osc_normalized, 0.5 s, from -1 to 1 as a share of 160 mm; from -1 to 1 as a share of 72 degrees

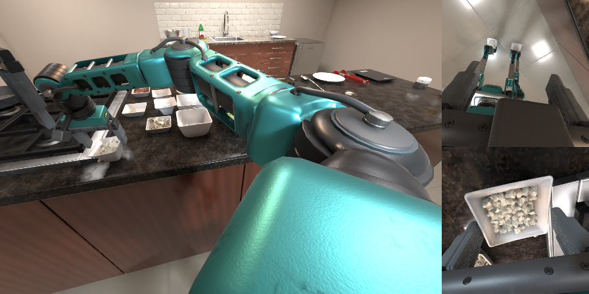R 617 -254 66, 17 -20 -97, 76 65 0, 94. L 404 -72 275, 0 0 -100, 0 -100 0, 94. Camera 84 -73 393, 40 -66 -63, -85 -52 0

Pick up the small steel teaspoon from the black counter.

[-0.023, -0.019, 0.004, 0.076, -0.055, -0.033, -1.00, 0.000, 0.000, 0.000, 0.000, 0.000, 0.000, -1.00]
